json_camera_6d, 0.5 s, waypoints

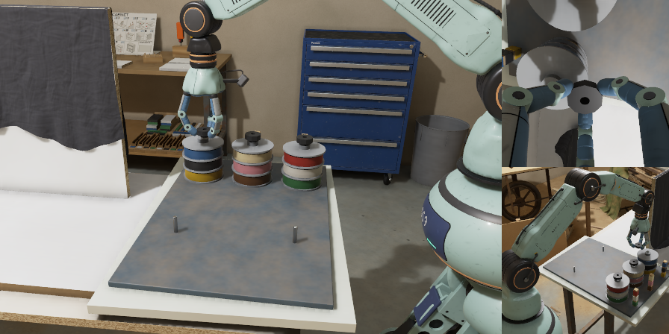R -107 -89 1052, -1 92 40, -38 37 -85, 33, tips 0 -23 146, 20 12 146, -22 13 146. Base. Camera 554, 2 -91 -41
{"arm": {"position": [-0.107, -0.089, 1.052], "rotation": [0.926, 0.157, -0.343, -0.377, 0.370, -0.849], "gripper": 0.033, "thumb": [0.000, -0.023, 0.146], "index": [0.020, 0.012, 0.146], "middle": [-0.022, 0.013, 0.146]}, "base": [0.000, 0.000, 0.000]}

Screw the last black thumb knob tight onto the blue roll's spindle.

{"arm": {"position": [-0.119, -0.105, 1.096], "rotation": [0.926, 0.161, -0.342, -0.378, 0.374, -0.847], "gripper": 0.018, "thumb": [0.000, -0.013, 0.142], "index": [0.007, 0.006, 0.141], "middle": [-0.008, 0.005, 0.139]}, "base": [0.000, 0.000, 0.000]}
